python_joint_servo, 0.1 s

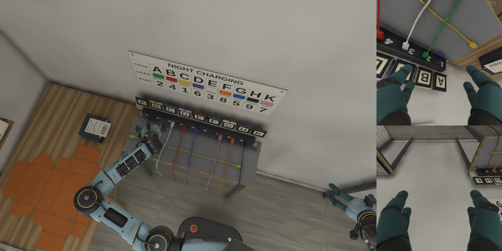R joints 28 77 21 132 -91 109 128, 391 -349 1229, 57 0 -82, 0 100 0, 112, tips 19 -66 131, 19 66 131, -19 66 131, -19 -66 131. L joints 97 84 -109 114 49 -64 -12, 515 446 988, 53 31 -79, -56 82 -6, 99, tips 19 58 131, 19 -58 131, -19 -58 131, -19 58 131. Torso joints 738. Base. Camera 150 156 2227, 32 9 -94, 27 -96 0
right.servo_j([0.482, 1.343, 0.366, 2.298, -1.588, 1.895, 2.240])
right.gripper.move(0.112)
right.move_thumb(0.019, -0.066, 0.131)
right.move_index(0.019, 0.066, 0.131)
right.move_middle(-0.019, 0.066, 0.131)
right.move_ring(-0.019, -0.066, 0.131)
left.servo_j([1.699, 1.467, -1.904, 1.997, 0.859, -1.110, -0.204])
left.gripper.move(0.099)
left.move_thumb(0.019, 0.058, 0.131)
left.move_index(0.019, -0.058, 0.131)
left.move_middle(-0.019, -0.058, 0.131)
left.move_ring(-0.019, 0.058, 0.131)
torso.move(0.738)
base.move(0.000, 0.000, 0.000)

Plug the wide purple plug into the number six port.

left.servo_j([1.697, 1.378, -1.878, 1.899, 0.960, -1.230, -0.072])
left.gripper.move(0.100)
